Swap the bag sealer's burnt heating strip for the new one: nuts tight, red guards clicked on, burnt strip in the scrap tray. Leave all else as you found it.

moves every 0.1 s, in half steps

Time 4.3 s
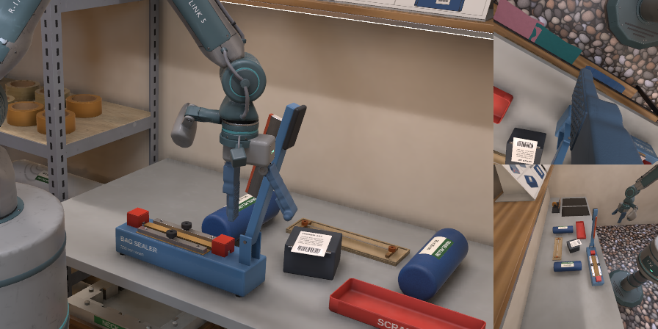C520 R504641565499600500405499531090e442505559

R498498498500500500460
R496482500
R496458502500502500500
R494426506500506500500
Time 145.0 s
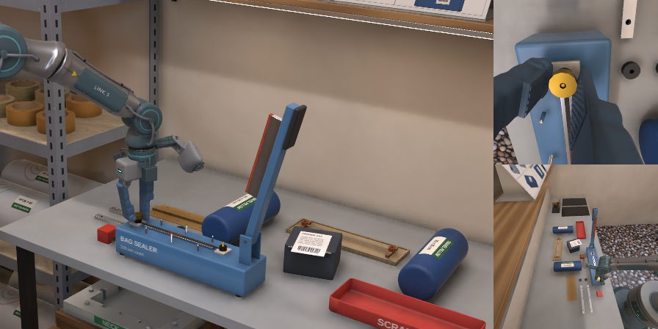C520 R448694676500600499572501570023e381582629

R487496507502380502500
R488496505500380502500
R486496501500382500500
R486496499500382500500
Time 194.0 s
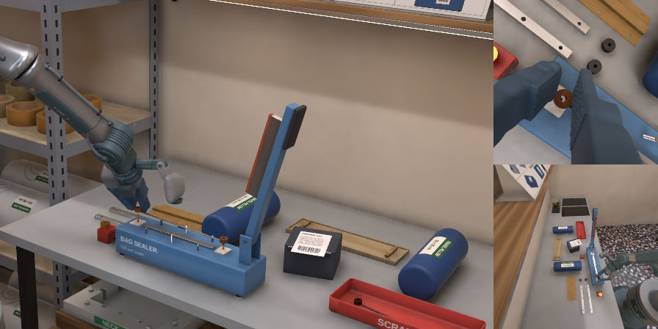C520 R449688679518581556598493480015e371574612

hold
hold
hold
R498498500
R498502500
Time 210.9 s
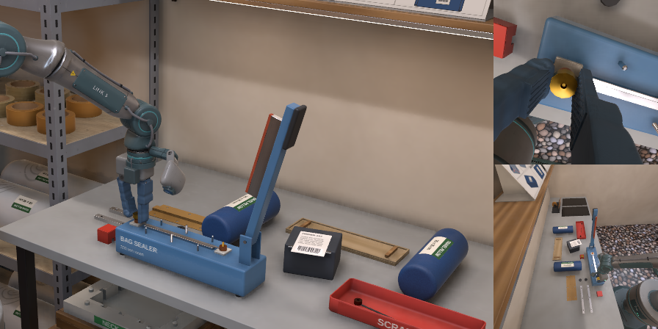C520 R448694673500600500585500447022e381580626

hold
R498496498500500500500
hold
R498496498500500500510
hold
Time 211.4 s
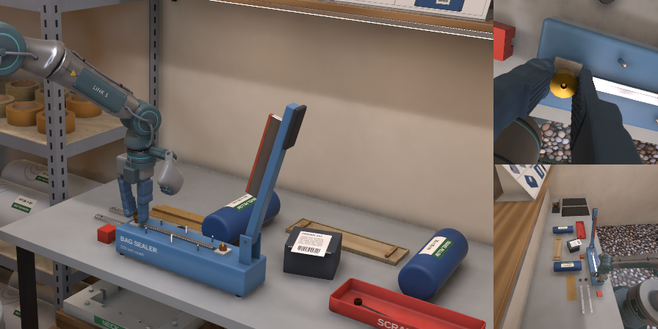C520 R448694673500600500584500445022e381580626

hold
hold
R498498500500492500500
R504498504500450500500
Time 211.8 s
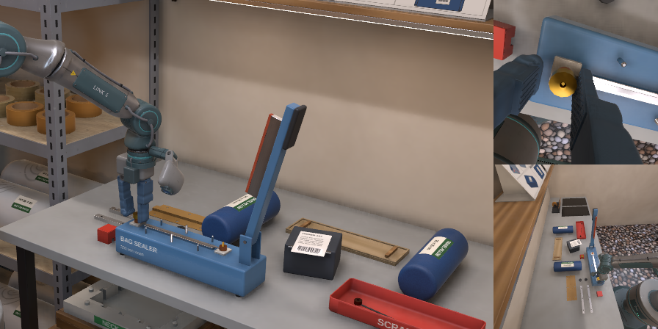C520 R448694673500600500585500447032e381580626

R507498509500406500500
R505498512500384500500
R499498514500380500500
R495496514500378500500
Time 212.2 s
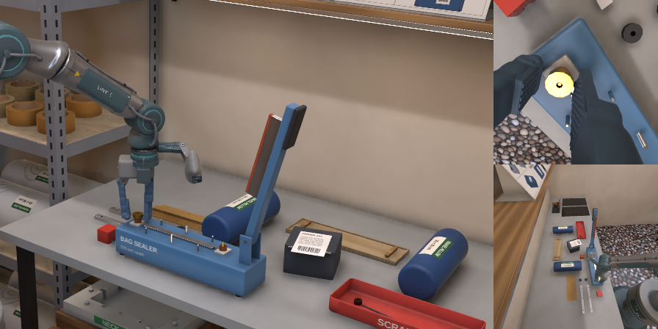C520 R449694675499600500598501521032e383581627

R491496513502378500500
R487496511502380500500
R485498509502380500500
R484498505502378500500
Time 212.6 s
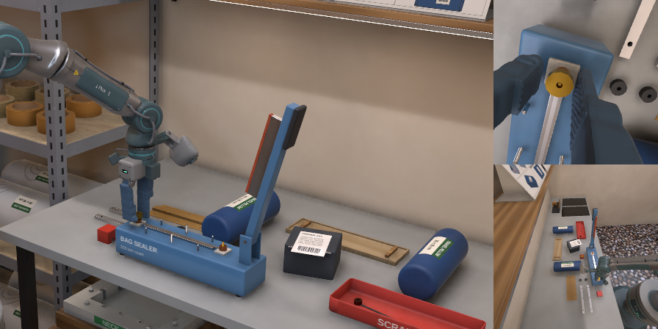C520 R447694678499600500546501589032e382581628

R484498503502378500500
R482496499500380500500
R482496497500380500500
R482498493500380500500
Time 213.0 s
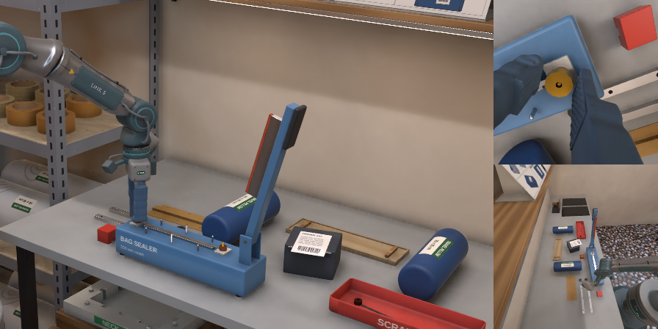C520 R444694678499600500460500592032e380580628

R485498489500380500500
R487498485500380502500
R491496483500380502500
R495498484500380500500
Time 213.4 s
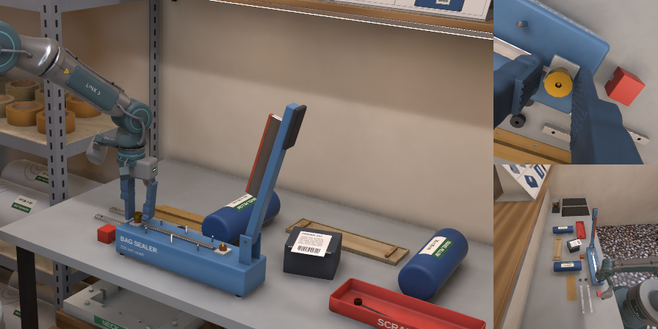C520 R442694676499600500404499527032e378579626

R497498484500378500500
R501498484500378500500
R505496484500380500500
R507496486498380500500
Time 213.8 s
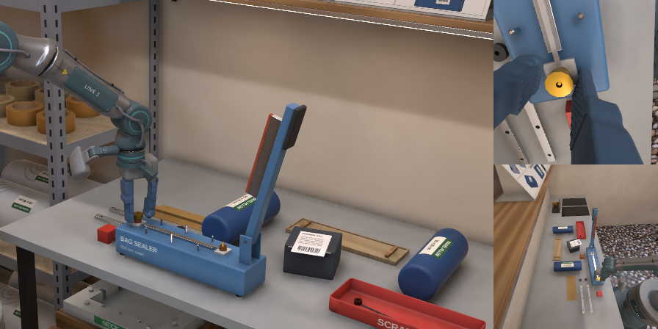C520 R443694672499600500418500442032e378579624

R509496489498380500500
R511498491500380500500
R512498495500384498500
R510498499500408498500
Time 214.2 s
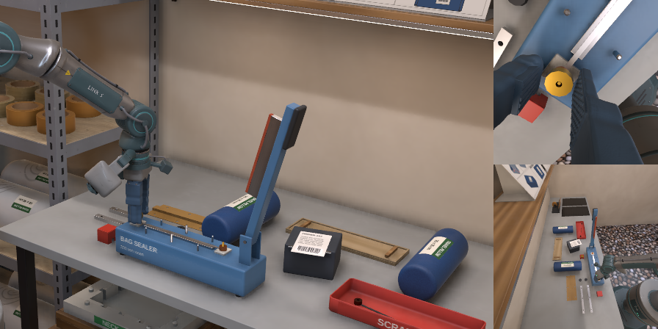C520 R445694671499600500492500400032e380579624

R506498504498438498468
R500498502498468500500
hold
R498496498
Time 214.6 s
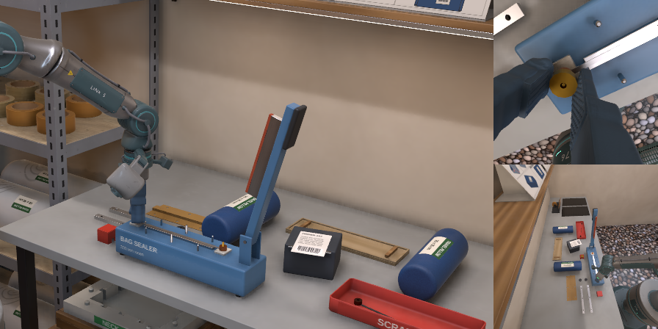C520 R446694672499600499521500402022e380580625

hold
hold
R498496498502508498500
R494496498502548498500
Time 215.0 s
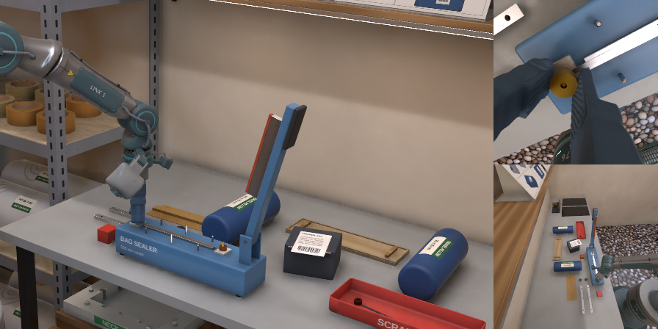C520 R446694672499600499520499402022e380579625

R490496499502592500500
R488496501502614500500
R488496503502616500500
R490496505502616500500
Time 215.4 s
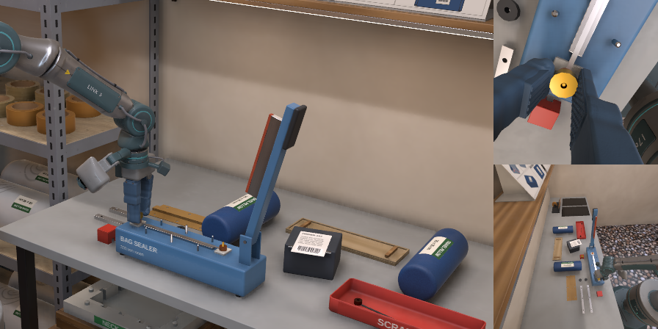C520 R444694672500600499449499414022e379579625

R489496507502618500500
R491496507502618500500
R493496510502616500500
R495496510502614500500
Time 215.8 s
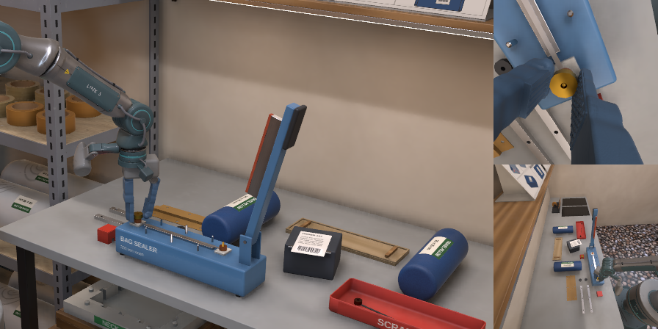C520 R443694674499600499402499482022e379579626

R497496510502616500500
R501496508500616500500
R503496508500616498500
R504496506500614498500
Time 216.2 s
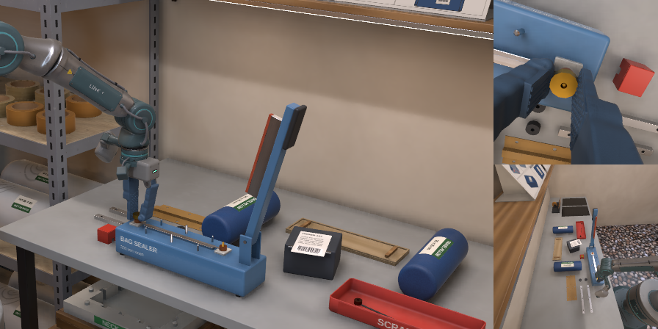C520 R444694676499600499421499562022e380580627

R506496504500614498500
R508496503500616498500
R508496501500616498500
R508496499500616498500
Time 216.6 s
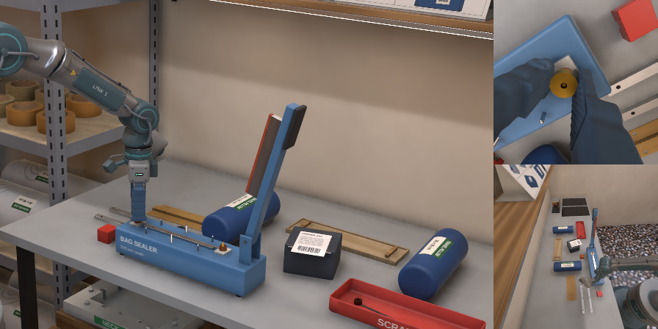C520 R446694677498600500494500600022e381581627

R508496497500614498500
R506496494500614498500
R507496492498616498500
R505496490498616500500
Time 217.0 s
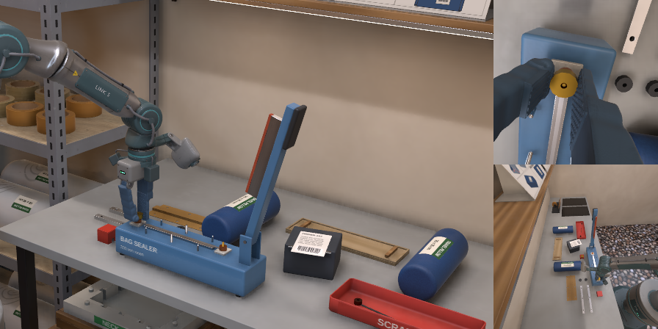C520 R448694676499600501571500571022e382581627

R503496490498616500500
R501496488498616500500
R499496488498616500500
R497496488498614500500
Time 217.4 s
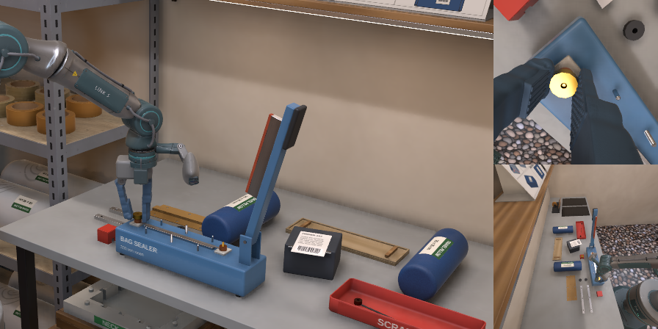C520 R449694674500600500600500494022e382581626

R495496490500606500500
R496496494500568500500
R498496498500526500500
hold
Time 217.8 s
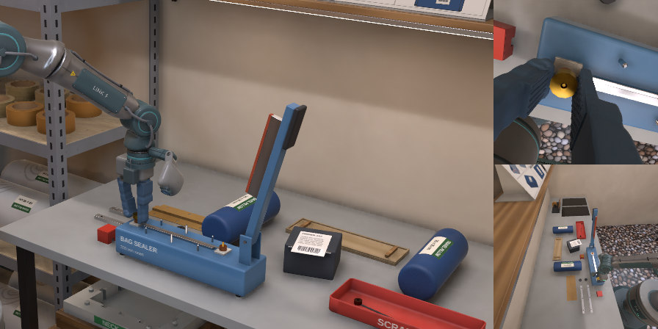C520 R448694673500600500584500446022e381580626

hold
R498496500500500500510
hold
hold
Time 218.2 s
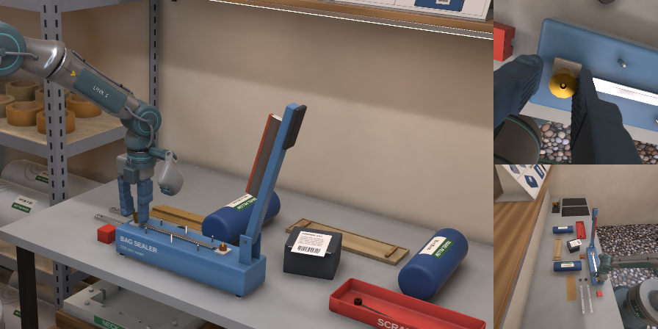C520 R448694673500600500584500445032e381580626

hold
R498496500500492500500
R504496502500450500500
R508498507500406500500
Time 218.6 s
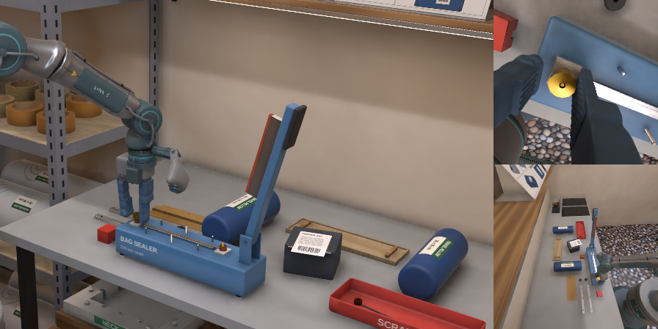C520 R449694673500600500594500467032e382580626

R505498510500384500500
R499498514500380500500
R493496514500378500500
R491496513500378498500
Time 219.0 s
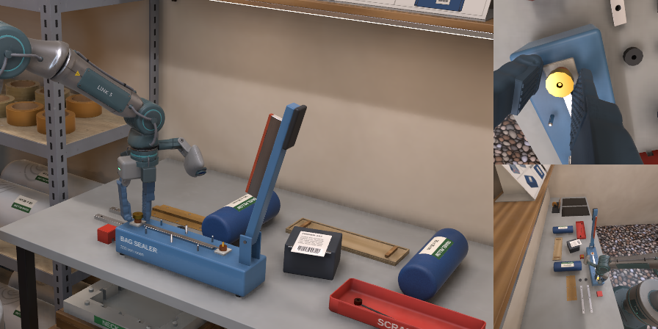C520 R449694676499600499586501552032e383581628

R489498511502378498500
R485498509502380500500
R484496505500380500500
R482496503500380500500
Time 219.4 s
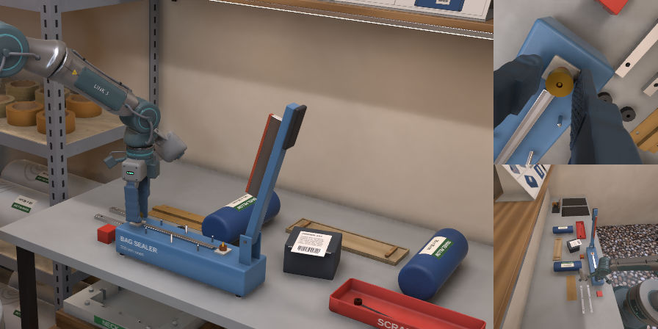C520 R446694678500600500514501599032e382581628

R482498499500380500500
R482498497500380502500
R484498493500378502500
R485498489500378502500
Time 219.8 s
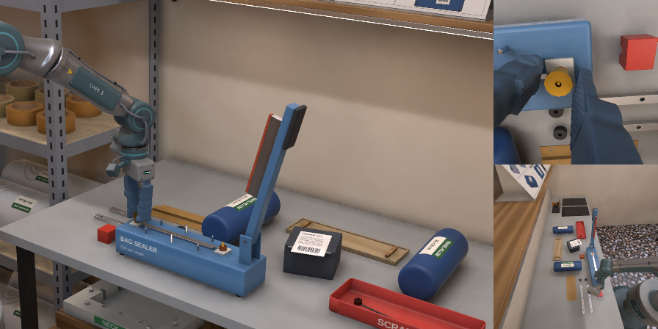C520 R443694677499600499432500573032e380580627

R487496485500380500500
R491496485500380500500
R495498484500380500500
R497498484500380502500
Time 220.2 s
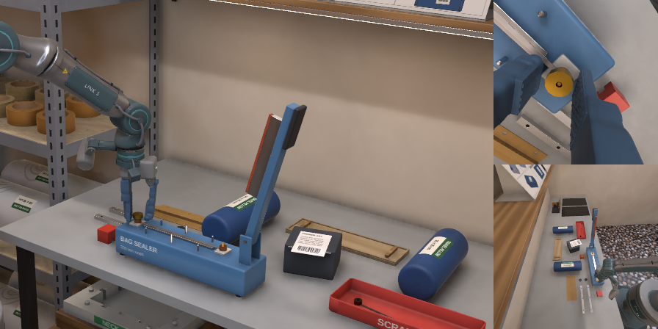C520 R442694674500600500400500494032e378579625

R501496484500380502500
R503496484500380500500
R507498484500378498500
R509498487498378498500
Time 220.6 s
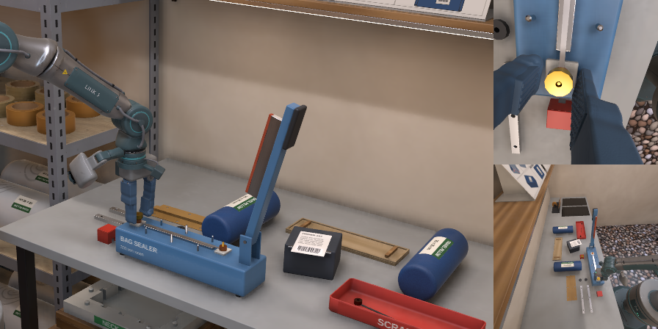C520 R443694671499600501442500419032e378579624

R513498491498380500500
R512498497498384500500
R510496501500408500500
R504498502500438498468
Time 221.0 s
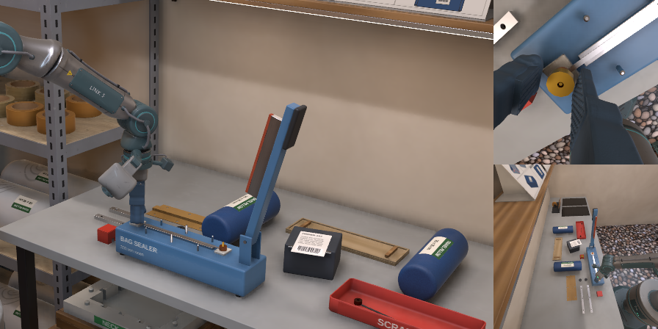C520 R446694671499600500512500401032e380579624

R500498502500470498500
hold
R498496498
R498496498500508500500
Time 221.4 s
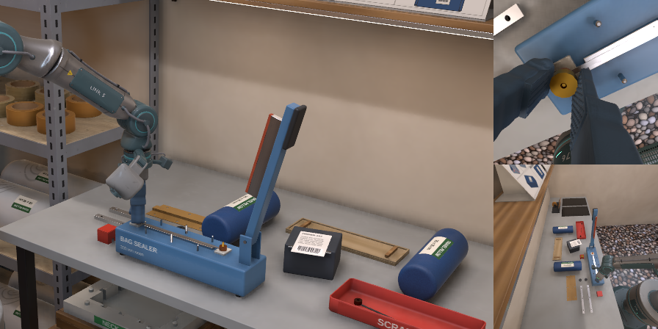C520 R446694672500600499520500402022e380579625

R494496498500548500500
R490496499500594500500
R488496501502618500500
R488496503502622500500
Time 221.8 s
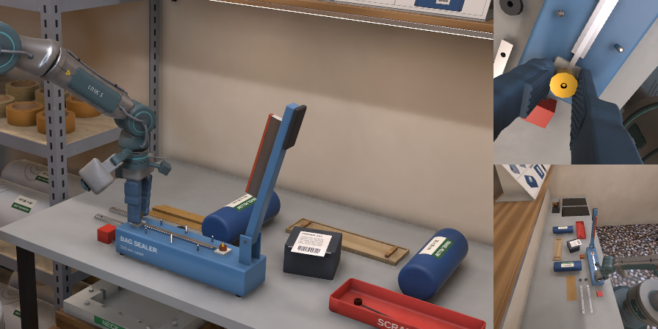C520 R444694672499600499456499410022e379579625

R488496505500622500500
R489496507500624500500
R491496509502624500500
R495496510502622500500
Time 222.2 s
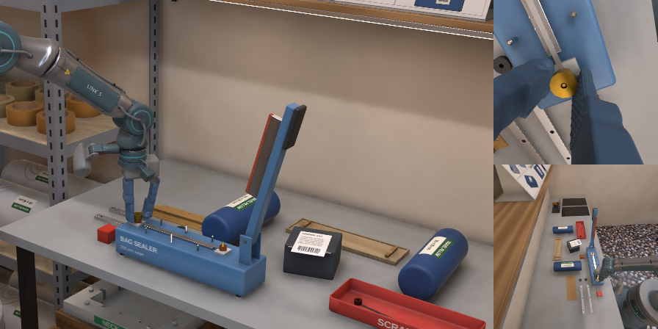C520 R443694674499600499403499478022e379579625

R497496510502620498500
R499496510500620498500
R501496510500622498500
R503496508502622498500
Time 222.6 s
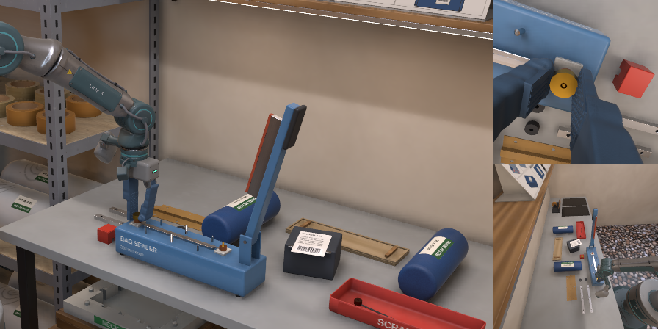C520 R444694676499600499421499561022e380580627

R506496506502620498500
R508496505500620498500
R508496503500622498500
R508496501500622498500
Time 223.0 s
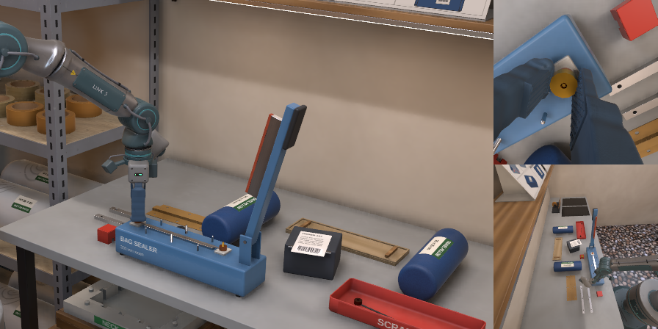C520 R446694677499600500497500600022e381581628

R508496499500620498500
R508496497500612498500
R504496496500574498500
hold
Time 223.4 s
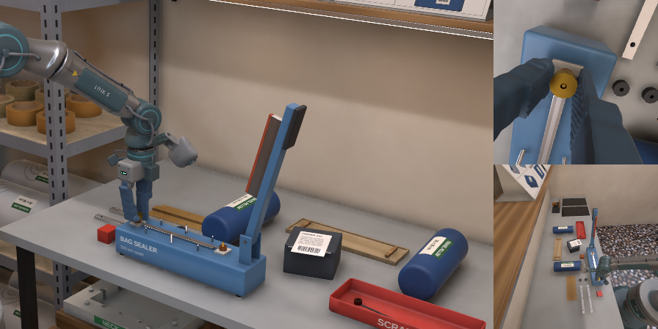C520 R447694677499600500557500582022e382581627

hold
hold
R500496496500542500500
R502496494500574500500
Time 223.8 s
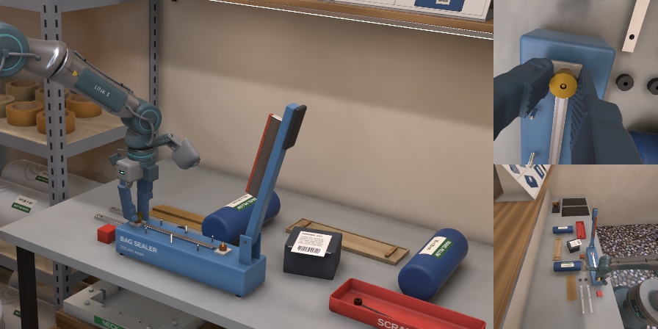C520 R448694677499600500571500570023e382581627

R502496494500560500500
hold
hold
hold
R498496498500502500510
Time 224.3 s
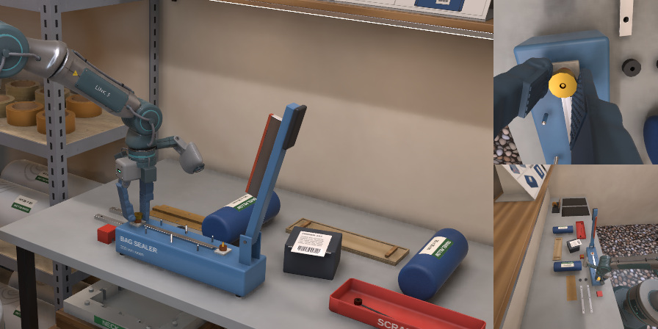C520 R448694676500600500582500557023e382581627

R498496498500502500503
hold
R496498498498500500500
hold
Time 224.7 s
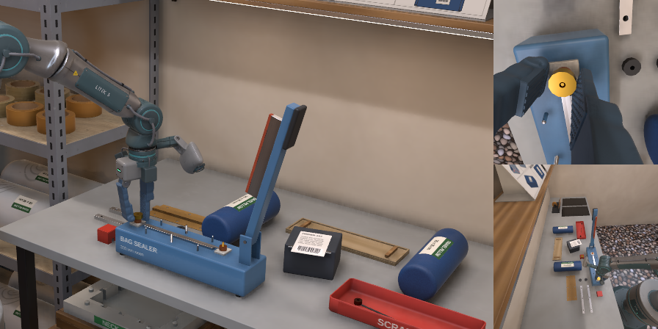C520 R448694676500600500582500557027e382581627

hold
R496498500
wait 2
R498480500500500500506
R504462498500496500511
R523462488502476500500
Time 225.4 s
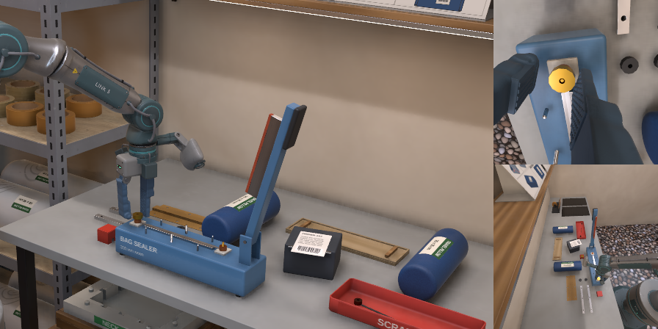C520 R449690676499600500582501557038e381580627

R546478473500454500500
R571492459500432500500
R588496450500418500500
R600496449500410500500
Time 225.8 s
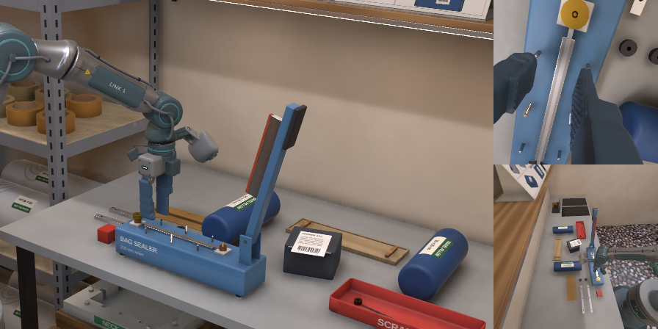C520 R463688669499600500549501587038e389583625

R605496458500406498500
R608496472500406498500
R609498484500406498500
R612504498500406500500
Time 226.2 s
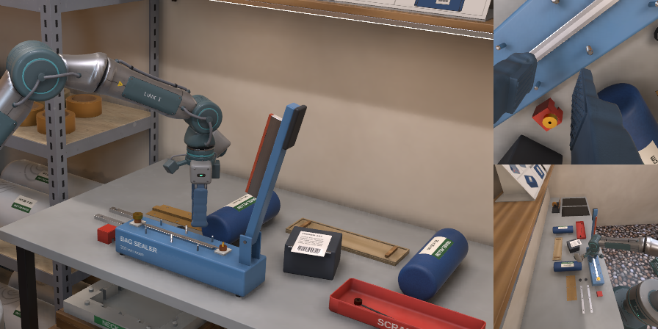C520 R486688663499600500482500598038e404593626

R608512506500406500500
R590532509500412498500
R566548507500424498500
R538550505500442498500
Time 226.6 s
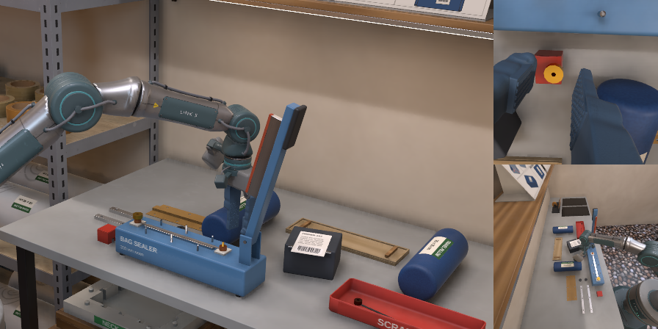C520 R506694665498600500427499569038e420609630

R516540501500460498500
R500520500500478498500
R498504500
hold
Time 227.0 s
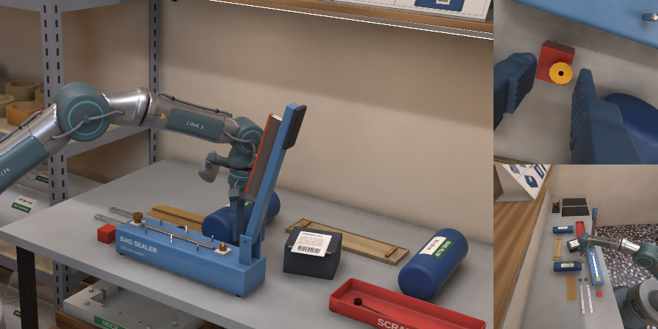C520 R508700665499600500415499553038e422613631

hold
R498510500
R498522498
R498532498
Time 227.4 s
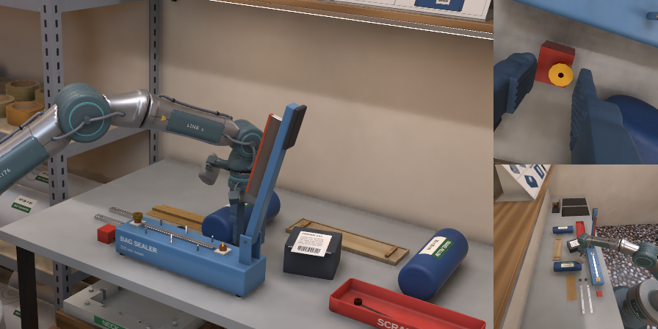C520 R508703665499600499415499553038e423614631

R500530498
R500518498
R502504496502500498462
hold
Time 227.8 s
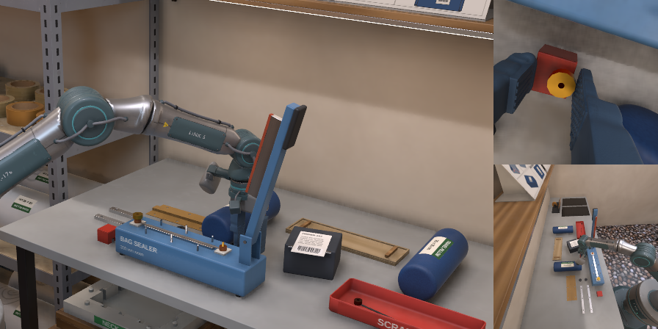C520 R509707665499600500415499553038e424615631

hold
hold
hold
hold
R498490498
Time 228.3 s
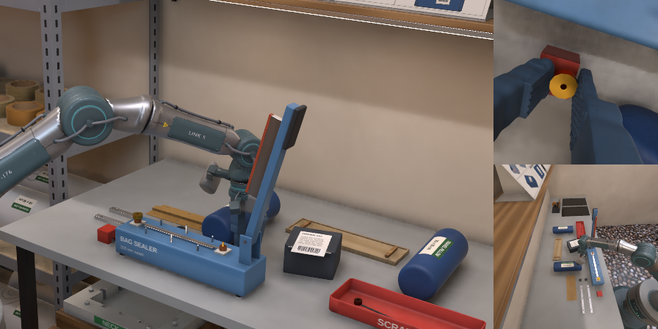C520 R509707665499600500415499553022e424615631

R498480498500504500500
R496460498500516500500
R492442497500530500500
R480422495500546500500
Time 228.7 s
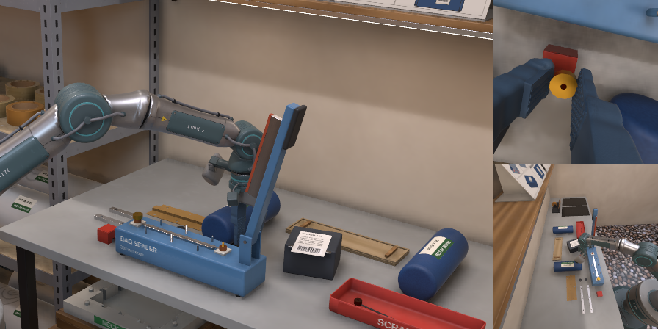C520 R508700664499600500422499563022e423613630

R467414486500556500500
R444434466500562500500
R432468447500562500500
R451490430500558500500
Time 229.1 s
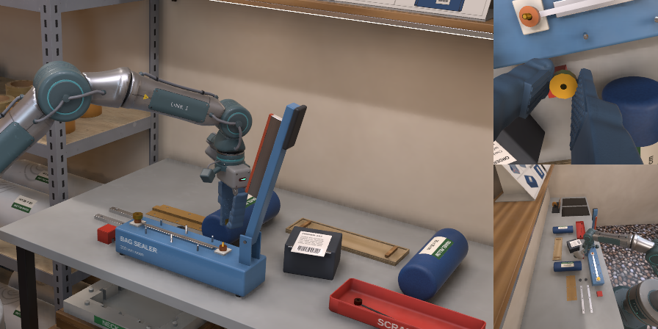C520 R499688658500600500456500590022e412599625

R484496423500552500500
R505504434500540502500
R507508456500526500500
R502504478498512500500
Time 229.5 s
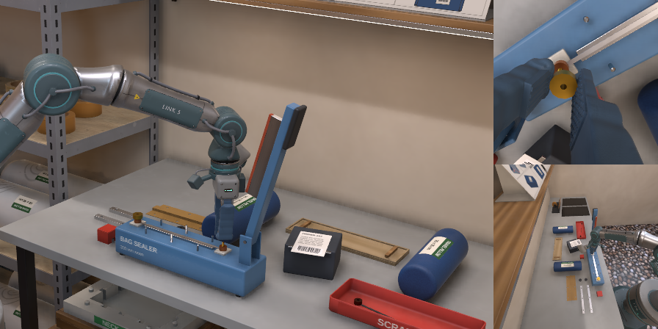C520 R498689645499600501485499599022e411596619

hold
hold
hold
R498504500502500498500
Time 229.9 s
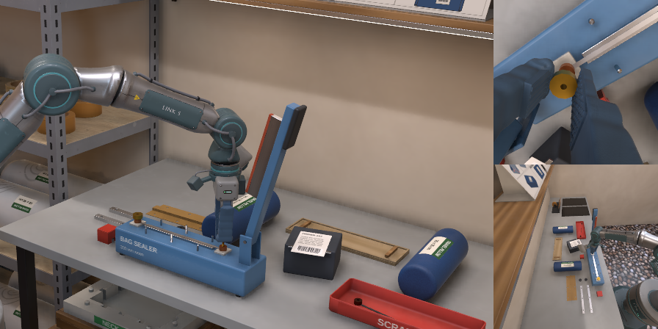C520 R498689644499600500486500599022e411596619

R498510500
R498512500
R498512500
R498512498
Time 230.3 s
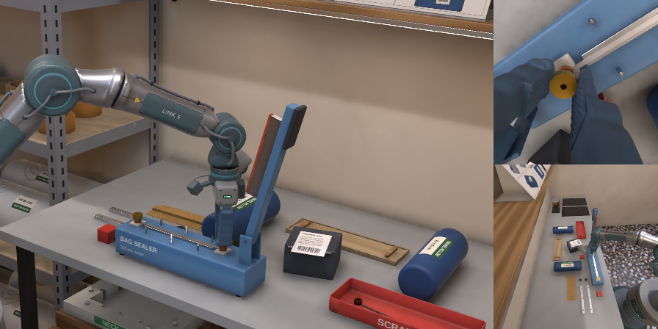C520 R498692644500600501486499599022e411596619

R498510498
hold
hold
R502498498500548500500
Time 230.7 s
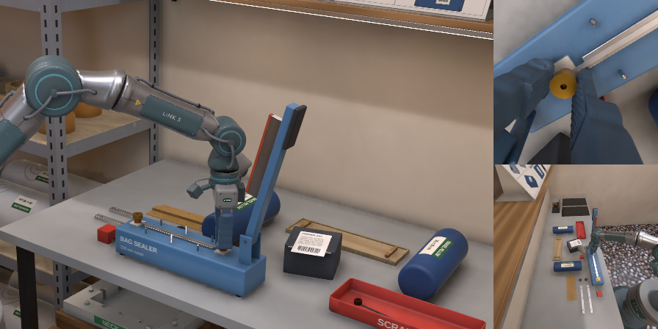C520 R498694644500600501486499599022e411597619

R506498496500594500500
R508498495500614500500
R507498492498614500500
R505498490498616500500
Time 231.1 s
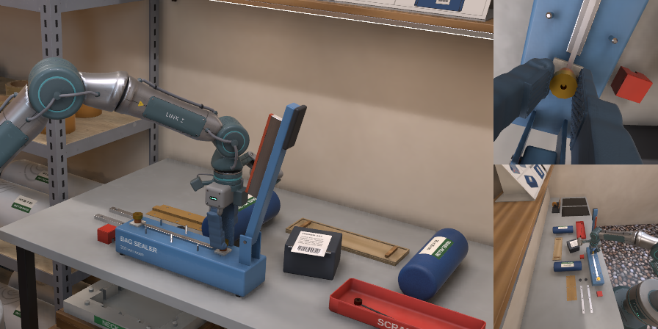C520 R500694644500600500558500582022e413598619

R503498490498608498500
R501498492498568500500
R498498496498526500500
hold
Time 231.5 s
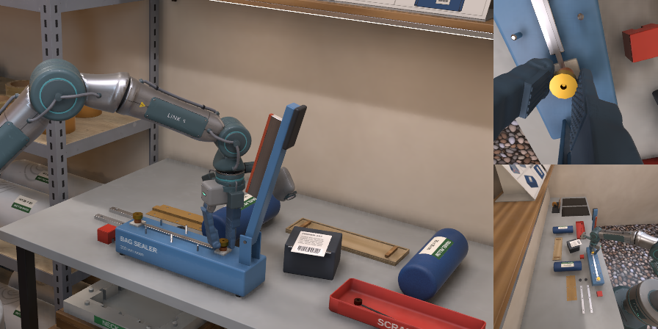C520 R501694643500600500591500542022e413598619

hold
R496498498500500500510
hold
hold
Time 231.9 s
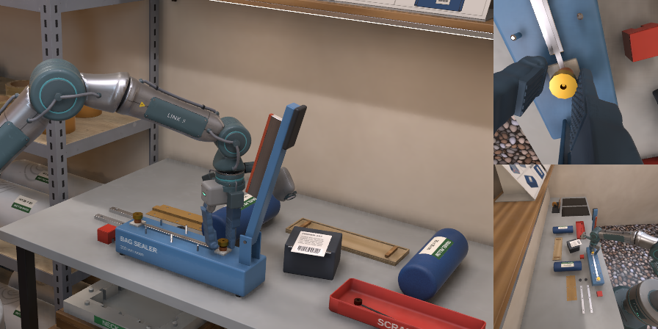C520 R501694643500600500591500542032e413598619

R496498498
R496498500500492500500
R496496506500452500500
R495496512500408502500
